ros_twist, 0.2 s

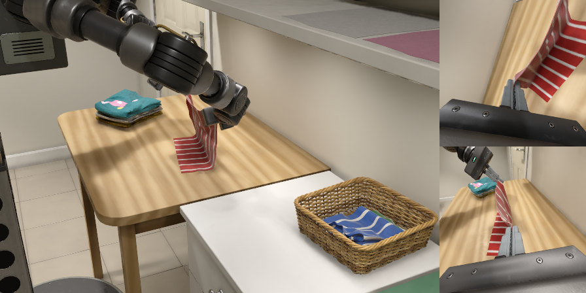R 519 -209 176, 18 87 -45, 98 -12 16, 2. L 525 52 178, 67 -26 -69, -73 -10 -68, 2. Camera -36 -1467 691, 37 83 -40, 91 -42 -2

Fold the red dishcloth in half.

right_twist: {linear: {x: 0.073, y: 0.000, z: -0.068}, angular: {x: -0.07, y: -0.01, z: -0.02}}
right_gripper: {position: 0.000}
left_twist: {linear: {x: 0.070, y: 0.002, z: -0.074}, angular: {x: 0.39, y: -0.10, z: 0.16}}
left_gripper: {position: 0.000}
